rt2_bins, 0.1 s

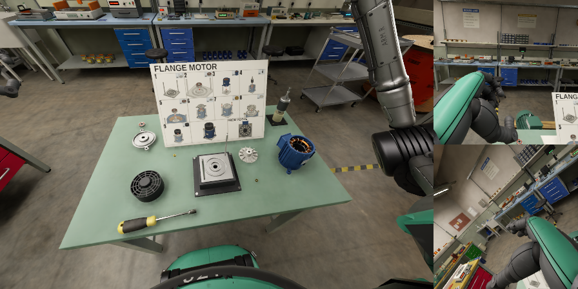R 570 -116 519, 9 99 -8, 99 -8 11, 96, tips 15 -12 123, 21 106 124, 4 106 125, -13 107 122, -28 104 102. L 510 343 353, 55 -60 -58, -82 -28 -49, 24, tips 16 -19 108, 17 -72 107, 7 -43 74, -10 -40 66, -21 -39 59. Base. Head -9 42. Camera 134 -14 495, 64 -12 -76, -16 -99 2

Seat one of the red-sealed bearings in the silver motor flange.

0 128 128 128 128 128 128 0 128 128 128 128 128 128 128 128 128 128 128 128 128 128 128 137 125 116 141 130 122 186 129 125 127 128 128 128 128 128 128 128 128 128 129 128 129 128 128 128 128 128
